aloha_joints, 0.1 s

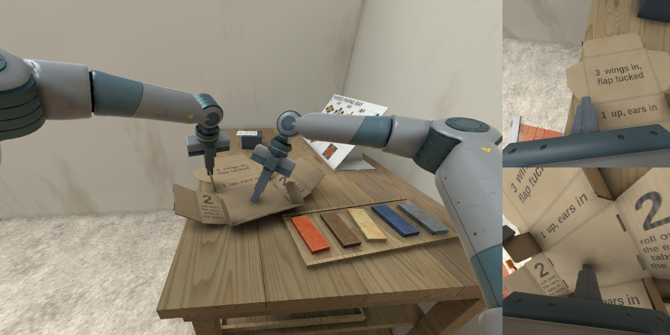R joints 107 36 -100 95 122 -71 79, 609 -90 17, -10 42 -90, -44 -83 -34, 0. L joints 123 12 -121 82 -78 68 -102, 743 58 55, 39 9 -92, 23 -97 0, 0. Torso joints 454. Base. Head -8 28. Camera 144 -13 389, 87 -12 -48, -14 -99 0
[2.138, 0.202, -2.107, 1.438, -1.360, 1.185, -1.775, 0.00, 1.868, 0.626, -1.751, 1.651, 2.138, -1.244, 1.373, 0.00, 0.454, 0.000, 0.000, 0.000, -0.141, 0.496]

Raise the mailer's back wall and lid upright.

[2.150, 0.207, -2.060, 1.403, -1.257, 1.269, -1.839, 0.00, 1.856, 0.620, -1.760, 1.649, 2.139, -1.247, 1.372, 0.00, 0.453, 0.000, 0.000, 0.000, -0.141, 0.496]
